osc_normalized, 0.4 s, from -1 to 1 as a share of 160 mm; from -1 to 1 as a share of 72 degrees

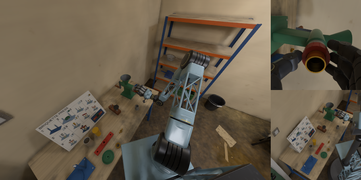R 688 -10 970, 73 68 -1, -8 10 99, 55, tips 0 -40 177, 30 32 178, 0 38 179, -30 32 178. Camera 18 183 1694, 67 -17 -72, -25 -97 0

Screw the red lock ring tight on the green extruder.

[0.001, 0.002, 0.001, 0.296, 0.277, 0.000, 0.50, 0.000, 0.074, -0.019, 0.000, -0.021, -0.009, 0.000, -0.026, -0.005, 0.000, -0.017, -0.008]
